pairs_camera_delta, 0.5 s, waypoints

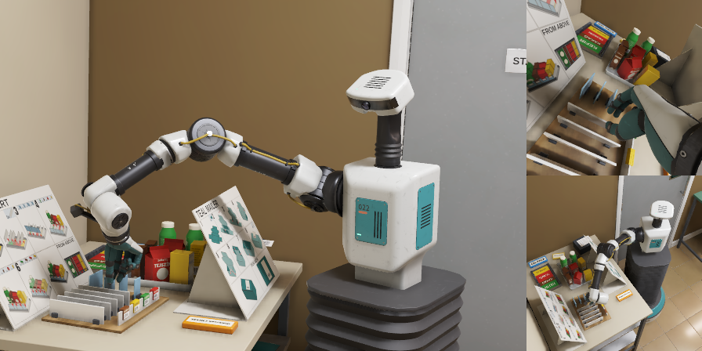R -375 255 1805, -21 96 19, 29 -13 95, 14, tips 15 32 124, 23 61 125, 6 61 125, -10 40 66, -21 39 60. Base. Camera 1470, 5 -99 -14

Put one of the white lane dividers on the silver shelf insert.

position x=-2 y=+34 z=+4 grip=-1 thumb thumb_x=+0 thumb_y=+0 thumb_z=+0 index index_x=+0 index_y=+0 index_z=+0 middle middle_x=+1 middle_y=+0 middle_z=+0 ring ring_x=+0 ring_y=+1 ring_z=-1 little little_x=+0 little_y=+0 little_z=+0 | base forward=+0 left=+0 turn_left=+0.0
